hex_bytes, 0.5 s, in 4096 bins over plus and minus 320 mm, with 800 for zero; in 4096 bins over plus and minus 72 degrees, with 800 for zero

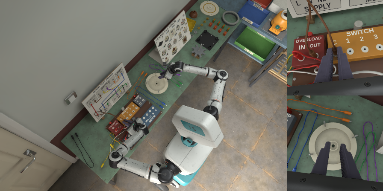R 215 1654 868, -38 91 17, 41 0 91, 23. L -64 1760 515, -53 72 44, 63 0 77, 11. Base. Camera 1825, 4 92 39, 100 -5 0

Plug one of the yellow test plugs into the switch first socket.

800800800800800800D107FE7FF7EE8007FB800D1F800800800
